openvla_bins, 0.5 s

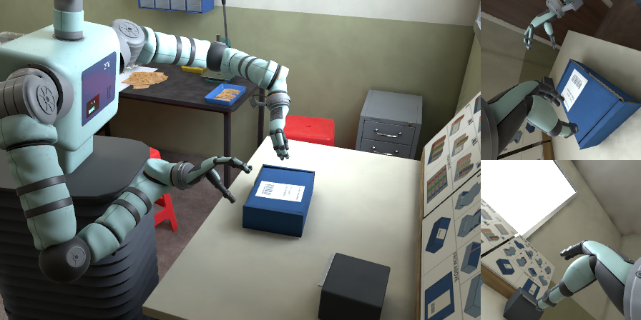R -3 52 1006, 85 51 -14, 34 -72 -60, 81, tips 12 -10 103, 18 87 105, 3 89 105. L 117 -24 1220, 35 88 33, 21 -42 88, 47, tips 13 -10 104, 17 -70 105, 4 -69 105. Base. Camera 1462, 2 -88 -47

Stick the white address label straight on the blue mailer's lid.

128 128 128 128 128 128 255 128 128 128 128 128 128 128 128 128 107 164 85 128 123 127 124 128 128 128 129 128 128 128 131 128 128 128 128
